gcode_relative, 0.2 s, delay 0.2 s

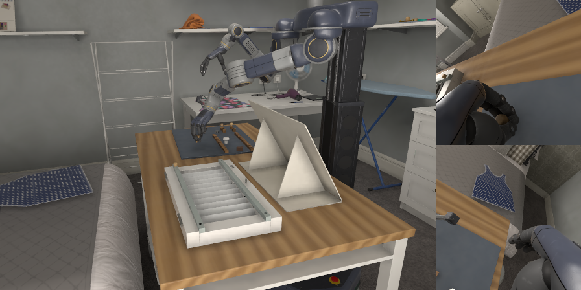R 399 -381 327, 0 0 -100, 100 0 0, 96, tips 15 -12 123, 21 106 124, 4 106 125, -13 107 122, -28 104 102. L 499 -130 51, 0 0 -100, -76 -65 0, 0, tips 16 -47 122, 23 -54 125, 6 -52 124, -10 -43 56, -22 -41 51. Base. Camera 533 1303 490, -8 -95 -31, -100 9 -2

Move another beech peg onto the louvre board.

T2 G91 G1 X0.2 Y0.1 Z-8.6
